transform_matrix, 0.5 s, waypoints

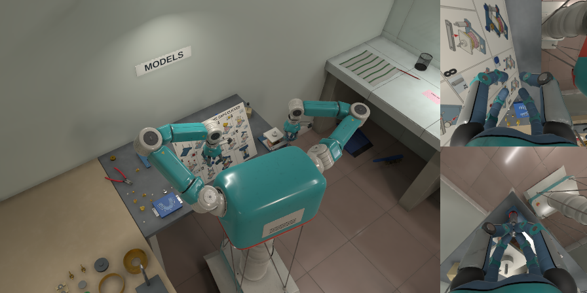R 319 -320 91, -1 -1 -100, -19 98 -1, 9, tips 0 -10 122, 10 0 122, 0 12 122, -12 0 122. L 301 130 151, 0 0 -100, -71 -71 0, 30, tips 0 22 123, 21 0 123, 0 -21 123, -21 0 123. Base. Camera -634 542 1474, 58 -28 -77, -42 -91 2
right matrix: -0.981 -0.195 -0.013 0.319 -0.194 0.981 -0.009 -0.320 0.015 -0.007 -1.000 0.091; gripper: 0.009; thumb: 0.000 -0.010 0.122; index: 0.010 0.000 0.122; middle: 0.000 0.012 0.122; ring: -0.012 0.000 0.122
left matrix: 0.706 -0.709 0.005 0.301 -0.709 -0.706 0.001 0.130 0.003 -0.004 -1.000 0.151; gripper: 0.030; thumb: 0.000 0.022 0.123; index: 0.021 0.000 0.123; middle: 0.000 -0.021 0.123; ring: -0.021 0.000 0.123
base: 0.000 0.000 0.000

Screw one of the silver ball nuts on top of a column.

right matrix: -0.586 0.810 -0.008 0.321 0.810 0.586 -0.013 -0.320 -0.006 -0.014 -1.000 0.089; gripper: 0.000; thumb: 0.000 0.017 0.100; index: -0.027 0.000 0.086; middle: -0.001 -0.027 0.083; ring: 0.027 0.000 0.084
left matrix: 0.706 -0.709 0.004 0.301 -0.709 -0.706 0.001 0.130 0.002 -0.004 -1.000 0.150; middle: 0.000 -0.022 0.123; ring: -0.022 0.000 0.123
base: 0.000 0.000 0.001
